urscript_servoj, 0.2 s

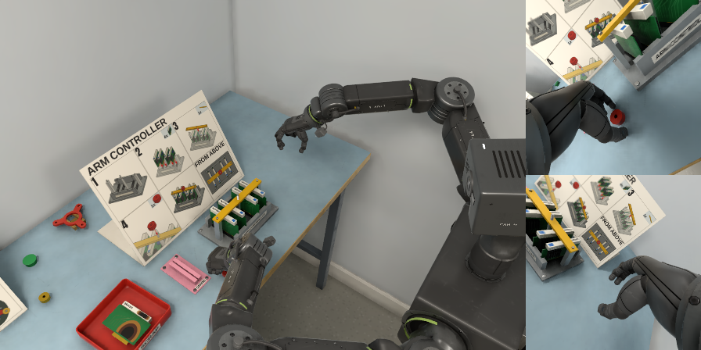R joints 121 48 -117 93 -88 53 -150, 606 -217 1002, 0 0 -100, 96 28 0, 44, tips 13 11 104, 20 68 105, 5 68 105, -8 34 55, -18 33 50. L joints 106 43 -117 110 56 -59 81, 554 150 864, 0 -1 -100, -100 0 0, 25, tips 13 -14 104, 13 -65 105, 5 -37 63, -8 -34 55, -18 -33 50. Torso joints 624. Base. Camera 119 593 1818, 42 -58 -70, -81 -59 1
servoj([2.1101, 0.8345, -2.0373, 1.6209, -1.5307, 0.9209, -2.6253]) # right
rq_move(115) # right
set_thumb([0.013, 0.011, 0.104]) # right
set_index([0.020, 0.068, 0.105]) # right
set_middle([0.005, 0.068, 0.105]) # right
set_ring([-0.008, 0.034, 0.055]) # right
set_little([-0.018, 0.033, 0.050]) # right
servoj([1.8450, 0.7426, -2.0502, 1.9246, 0.9841, -1.0238, 1.4186]) # left
rq_move(177) # left
set_thumb([0.013, -0.014, 0.104]) # left
set_index([0.013, -0.065, 0.105]) # left
set_middle([0.005, -0.037, 0.063]) # left
set_ring([-0.008, -0.034, 0.055]) # left
set_little([-0.018, -0.033, 0.050]) # left
set_torso([0.624])
set_base([0.000, 0.000, 0.0000])

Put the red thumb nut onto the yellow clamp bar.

rq_move(116) # right
set_index([0.020, 0.067, 0.105]) # right
set_middle([0.005, 0.067, 0.105]) # right
servoj([1.8445, 0.7441, -2.0499, 1.9257, 0.9817, -1.0228, 1.4209]) # left
rq_move(183) # left
set_thumb([0.013, -0.016, 0.104]) # left
set_index([0.013, -0.063, 0.105]) # left
set_middle([0.005, -0.036, 0.062]) # left
set_little([-0.017, -0.032, 0.051]) # left
set_base([0.000, 0.000, 0.0004])
